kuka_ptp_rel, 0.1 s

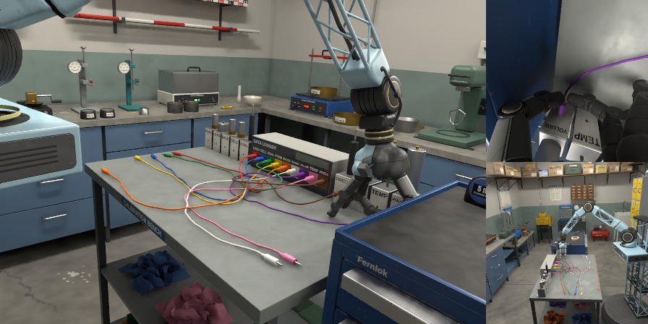R joints 37 52 8 89 -29 33 -95, 711 -442 887, 5 -21 -98, 6 98 -21, 3, tips 0 -16 159, 30 118 162, 0 10 160, -30 120 161. Torso joints 576. Base. Camera -106 -686 1242, 74 61 -29, 65 -76 6

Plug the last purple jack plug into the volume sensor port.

PTP_REL {A1 -0.05, A2 -0.47, A3 -0.02, A4 0.58, A5 0.00, A6 -0.11, A7 0.12}
GRIP(13.5)
SET_thumb({thumb_x 0.0, thumb_y -3.0, thumb_z 0.8})
SET_index({index_x 0.0, index_y 2.5, index_z -2.4})
SET_middle({middle_x 0.0, middle_y 4.6, middle_z 0.0})
SET_ring({ring_x 0.0, ring_y 1.4, ring_z -1.5})
